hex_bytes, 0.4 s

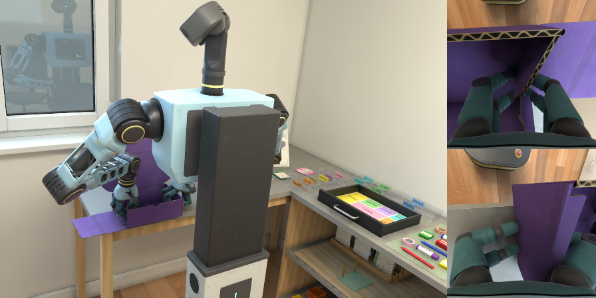R -142 756 1423, -31 93 -21, -77 -38 -52, 21, tips 19 -11 110, 19 26 110, -19 26 111, -19 -11 109. L -312 741 1315, -8 99 12, -85 0 -52, 0, tips 18 2 130, 19 -13 130, -19 -6 129, -19 9 130. Base. Camera 1542, 3 32 95, 100 -9 0

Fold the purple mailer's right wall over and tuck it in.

800800800800800800E518008117E88007B67ED8007B87E580082F7E0800800800800800800FFF800800800800800800800800800800800800800800800
